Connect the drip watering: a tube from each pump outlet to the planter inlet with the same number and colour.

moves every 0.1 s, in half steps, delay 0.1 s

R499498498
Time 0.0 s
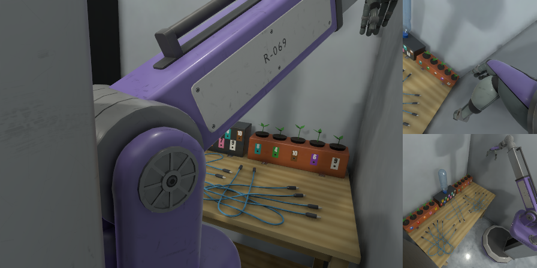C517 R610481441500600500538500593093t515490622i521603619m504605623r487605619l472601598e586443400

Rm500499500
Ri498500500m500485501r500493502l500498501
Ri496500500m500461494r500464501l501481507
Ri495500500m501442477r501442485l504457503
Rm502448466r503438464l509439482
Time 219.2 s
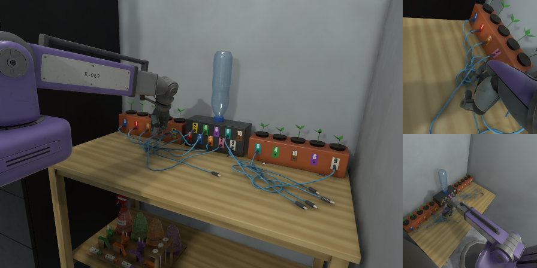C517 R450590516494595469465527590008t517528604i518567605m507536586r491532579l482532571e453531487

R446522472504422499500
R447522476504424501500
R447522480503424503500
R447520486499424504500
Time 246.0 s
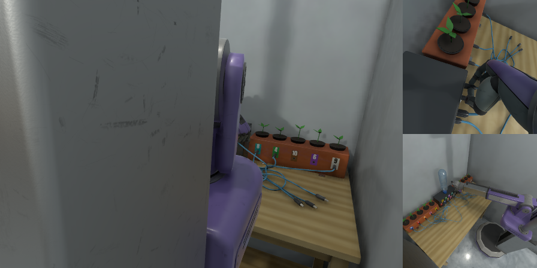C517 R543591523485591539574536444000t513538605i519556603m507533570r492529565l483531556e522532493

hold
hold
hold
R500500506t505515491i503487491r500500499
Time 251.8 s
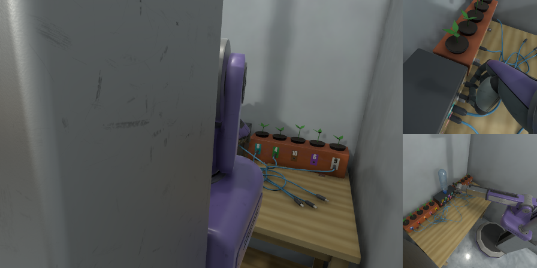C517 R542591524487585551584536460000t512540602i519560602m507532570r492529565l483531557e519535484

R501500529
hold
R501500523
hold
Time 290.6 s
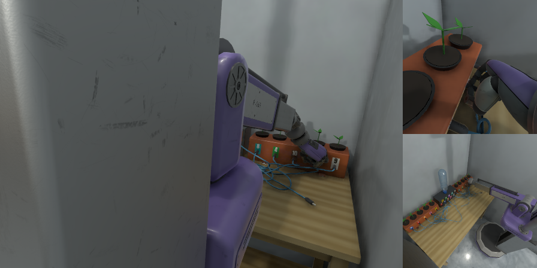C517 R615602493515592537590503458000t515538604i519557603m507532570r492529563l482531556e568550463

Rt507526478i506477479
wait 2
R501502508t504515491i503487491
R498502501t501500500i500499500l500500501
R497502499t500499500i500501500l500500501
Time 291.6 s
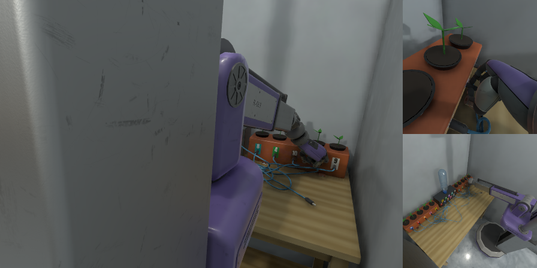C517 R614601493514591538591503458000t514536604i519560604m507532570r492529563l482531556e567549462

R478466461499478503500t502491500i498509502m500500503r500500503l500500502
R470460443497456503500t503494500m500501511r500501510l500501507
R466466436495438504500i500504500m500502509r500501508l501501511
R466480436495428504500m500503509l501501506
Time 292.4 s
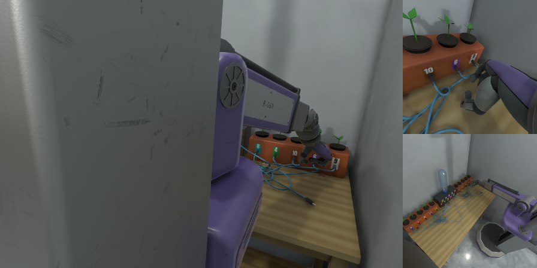C517 R602595474485594531596506528008t517528604i518567605m506535585r492530575l482532566e568540428

R471506453492424501500m500501501r500501503l500501502
R470508455494424500500l500500502
R469510453493422498500l500500503
R469510453493422498500
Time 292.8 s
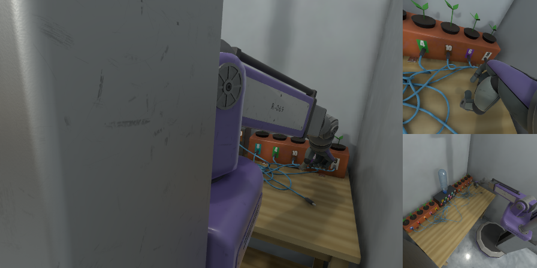C517 R596596464474595515570508571008t518528604i518567605m506536587r491531578l482532569e575540418

R469510453492424496500
R467512454492424496500
R467512454492424494500
R470512455494424494500
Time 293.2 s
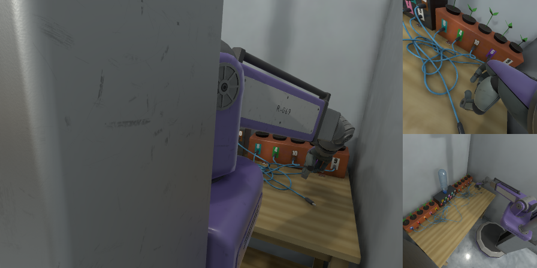C517 R589598455475597496526511596008t518528604i518567605m506536587r491531578l482532570e580541414

R471512457494424496500
R471512459494424496500
R473510463495424497500
R476508466495424497500
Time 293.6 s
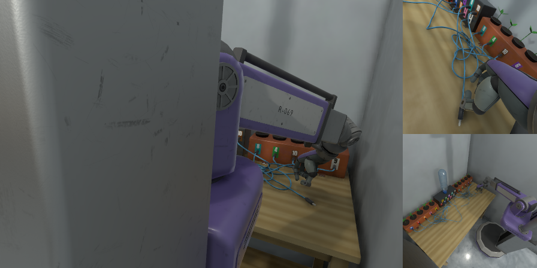C517 R584601446486597483475513596008t518528604i518567605m506536587r491531578l482532570e583542414

R480506471495424497500
R483504476494424500500
R486500484492424501500
R491498492490424501500
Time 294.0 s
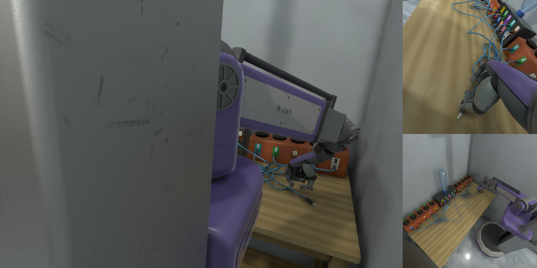C517 R581602440498597476432516571008t518528604i518567605m506536587r491531578l482532570e585542421

R496494499488424502500
R503492508486424503500
R505488515484424501500
R509488520481426500500
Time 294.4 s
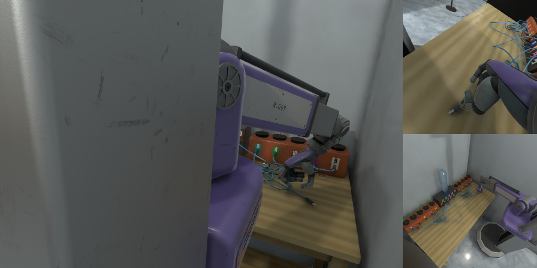C517 R581601441511595472405519526008t518528604i518567605m506536587r491531578l482532570e584542436

R512488523478428499500
R518492528478428497500
R520496529477430495500
R520506521482446498500
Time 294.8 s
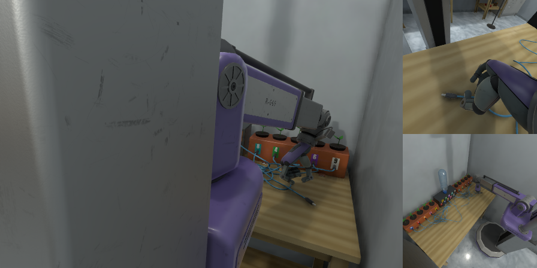C517 R584599445528591469405520475008t518528604i518567605m506536587r491531578l482532570e579543454

R516516509487466500500
R511514501494484500500
hold
hold
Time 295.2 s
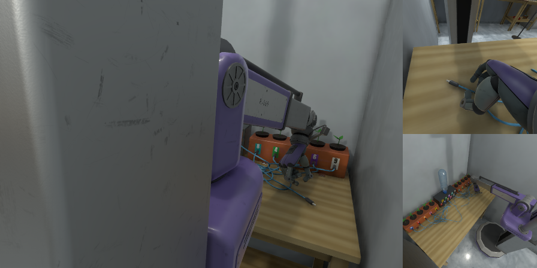C517 R587601448535589469413518453008t518528604i518567605m506536587r491531578l482532570e578547460

R499500498500500500500
hold
R502504489499502503500
R507514472497506503500
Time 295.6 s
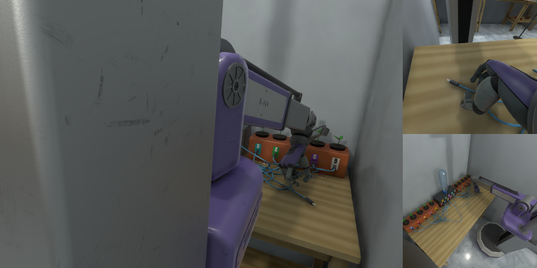C517 R587601447535588469413518453008t518528604i518567605m506536587r491531578l482532570e578547459

R515530457496508508500
R519544449497508510500
R514548455497506510500
R509542471496504508500
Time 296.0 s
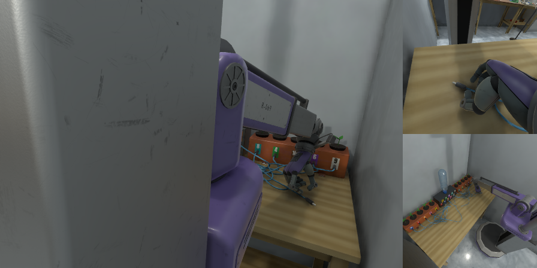C517 R590608439528589465410512457008t518528604i518567605m506536587r491531578l482532570e584555452

R504526488
R503512495499500503500
Ri499502502
R504506499i499503503
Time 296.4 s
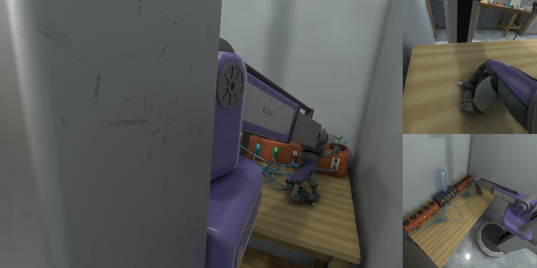C517 R590612437525590463410508458007t518528604i519564602m506536587r491531578l482532570e586558452

Ri499504504
Ri498504505
Rt500501500
Rt500504500i500499503
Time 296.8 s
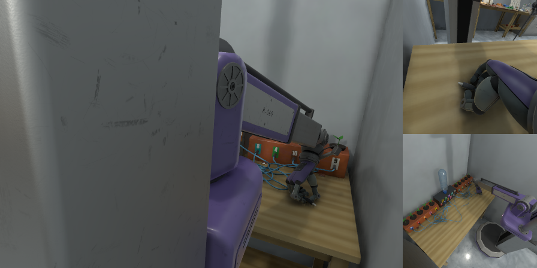C517 R590612437525590463410508458007t518529604i518564603m506536587r491531578l482532570e586558452

Rt500505500i500497502
Rt500505500i500497501
Ri500497501
Rt499503500i500497501
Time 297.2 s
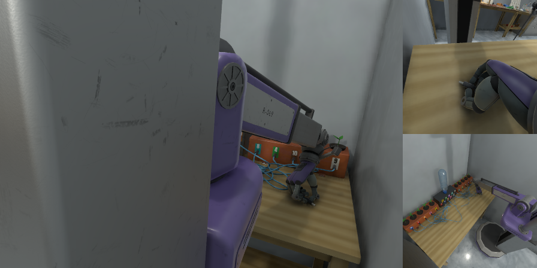C517 R590612437525590463410508458000t518533604i519560603m506536587r491531578l482532570e586558452

Rt500501500i500499501
Rt500509495i501491496m500499498r500499497l501500499
Rt502520488i504483488m500498496r500499496l501499496
Rt503526482i506478482m500498496l502499496
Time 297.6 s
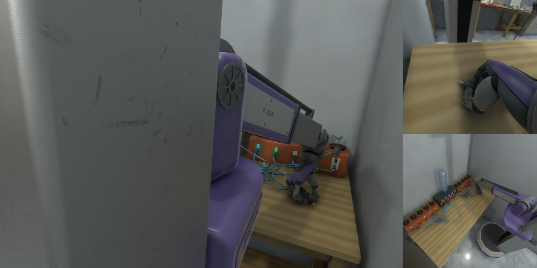C517 R590612437525590463410508458000t518535603i519557602m506535585r491531577l482532569e586558452

Rm500498496r500499496l502499496
R493486498503506497500t503526482i505479483m500498496r500499496l502500496
R478462499509516495500m501499496r500499496l501499496
R456452500515534495500t503524482i505481485m501499496r500499496l501499496
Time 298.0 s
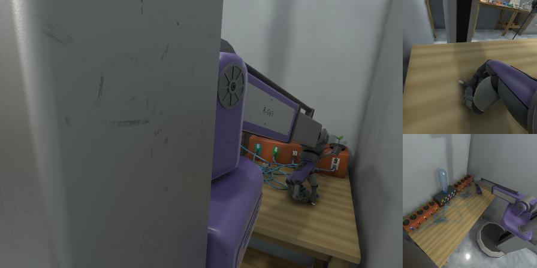C517 R589609437525590465408511462000t518536605i520556602m506533580r492530573l484531563e585555450

R432462504520552497500t502520486i503484489m500499496r500499496l500499496
R419478511523566499500t502517487i503486490m500499496r500499496l500500496
R412488519521572499500t502520485i504483488m500499496r500499496
R412492528519574500500t503522483i504481485m500499496r500499496
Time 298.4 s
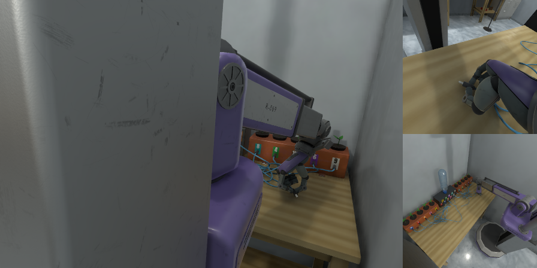C517 R573604439514594469401516504000t518537605i520557603m507532575r492528568l483530558e578547439

R410492535515574501500t503524480i505479482m500500496r500500496l500501499
R412488545513574500500t503525479i505479481l500501499
R410482554511576501500m500501498r500500497
R413476561509576501500m500501498r500500497
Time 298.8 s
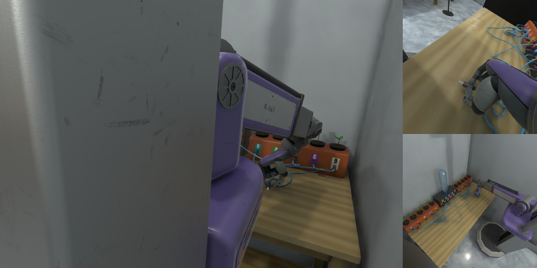C517 R556602448500596474416514552000t518537605i520556602m507532571r492528565l483531556e565543431

R415472567507576502500
R419468572503576503500
R422466575503576503500
R425464576504576505500
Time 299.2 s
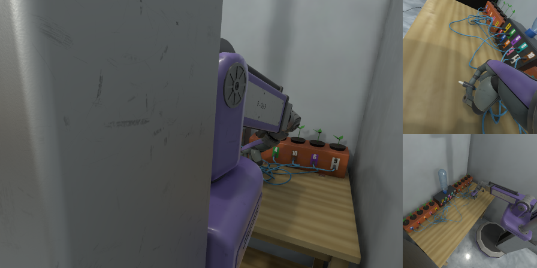C517 R539596462487597479453513587000t518537605i520556602m507533570r492528564l483531556e549538430

R429466577504576507500
R433466578504576507500
R441468575504574507500
R446470571504576507500
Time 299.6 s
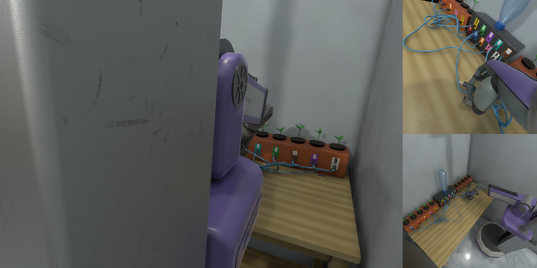C517 R525590478475596490501511599000t518537605i520556602m507533570r492528564l483531556e532533432

R449474568506576506500
R453476567508576506500
R458480563508576506500
R467484558508574504500
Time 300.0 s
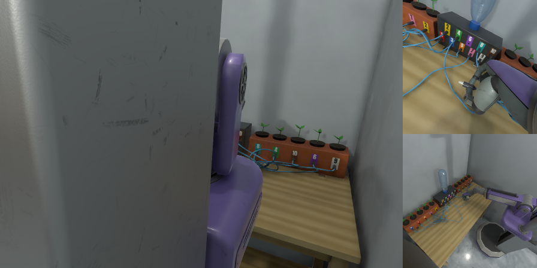C517 R516586491470595508550509586000t518537605i520556602m507533570r492528564l483531556e515531438

R472488554509574501500
R476492553509576501500
R479496549509576501500
R484500548506576500500
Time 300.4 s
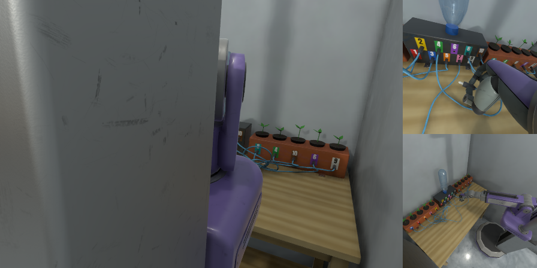C517 R511584502477594527586507551000t517537605i520556602m507533570r492528564l483531556e499531447

R488504544506574498500
R492506545505576496500
R496510546505574496500t505525478i505479482
R502516550505574496500
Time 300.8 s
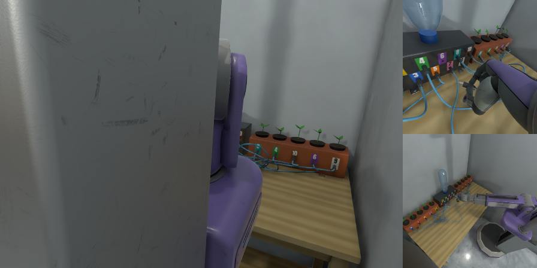C517 R510586512495592538600504502000t517537605i520556602m507533570r492528564l483531556e486534464

R507524557505576496500
R513526557503562495500
R515526550501542497500
R513518533499522498500t504525480r500501498
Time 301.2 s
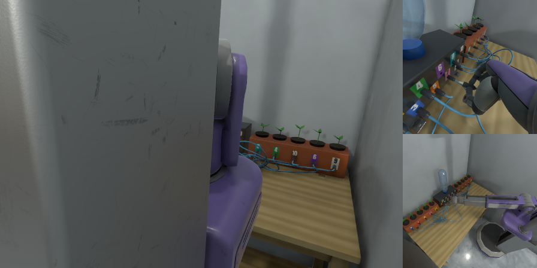C517 R513591523514591539592503461000t518537605i519556603m507533570r492528564l483531556e481540486

R507508515t503521484i504482486m500499499r500500498l501500499
Rt502517488i503485490m500499498r500500497
Rt502513491i502488493m500499499
Rr500500499
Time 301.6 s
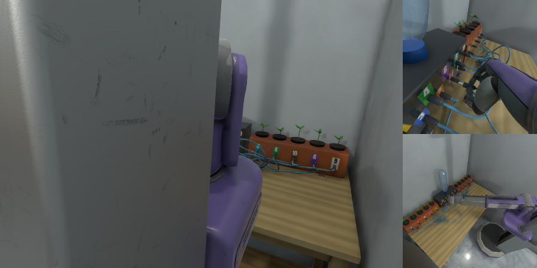C517 R514592525515591538591502458000t516537605i520557603m507532569r492528563l483531555e481541490

Rm500501501l500500501
hold
R503498503502504499500
R506496511504510499500
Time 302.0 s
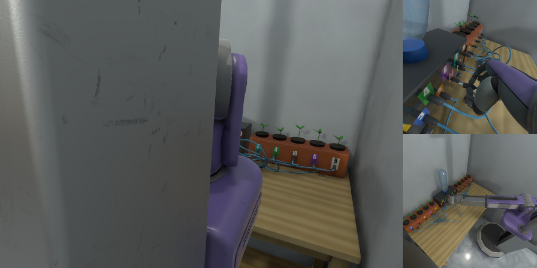C517 R514592525516591538590502457000t516536605i520557603m507533570r492528563l483531555e481541490

R510496518506514498500
R511494520508516497500
R512496521506514498500
R512496521
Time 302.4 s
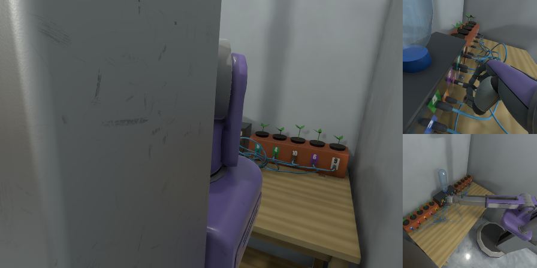C517 R516591529521589540586503449000t516536605i520557603m507533570r492528563l483531555e482542496

R512498521
R510496516
R508496510
R507496508
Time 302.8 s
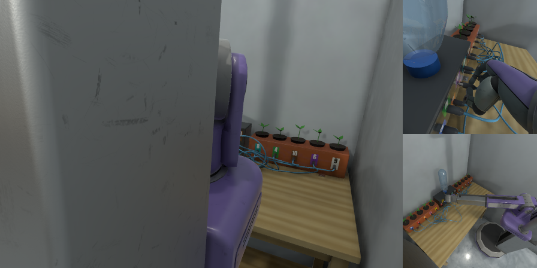C517 R518591533521589540585503448000t516536605i520557603m507533570r492528563l483531555e483542500

R504498507
R504498505t503515490i502486491r499501500l501500502
Rt504518487i502484488
Rt505520485i504482486
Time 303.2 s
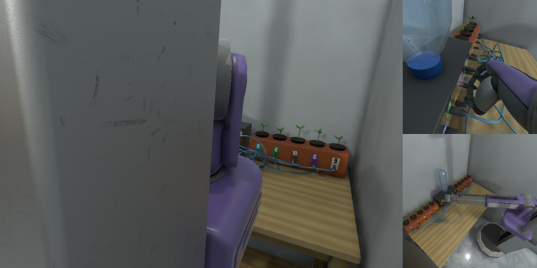C517 R518591533521589540585503448000t515537605i519557603m507533570r492529564l483531556e484542500

Rt506523483i505480484
Rt506526479i505478481
R501500504t507527478i506477480
hold
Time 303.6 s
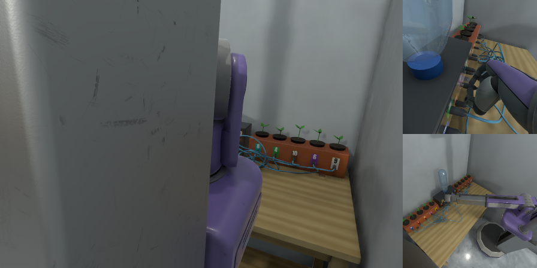C517 R518591534521589540585503448000t515537605i519556603m507533570r492529564l483531556e484542501

R502500506
R503502508
R504502511
R507500515
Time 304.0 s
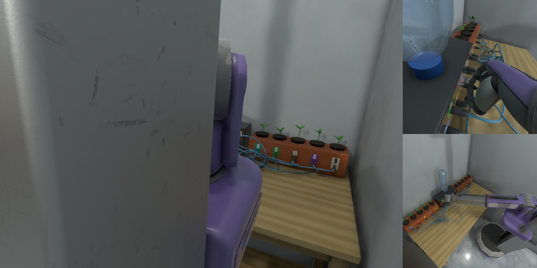C517 R518591534522589540585503448000t515537605i519557603m507533570r492529564l483531556e484542501

R507500521
R507500521
R508500525
R506502525
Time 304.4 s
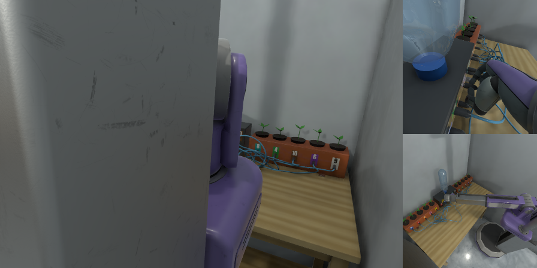C517 R519591536522589540585503448000t512538604i519557603m507533570r492529564l483531556e484542503

R506502523
R503502516500498500500
hold
hold
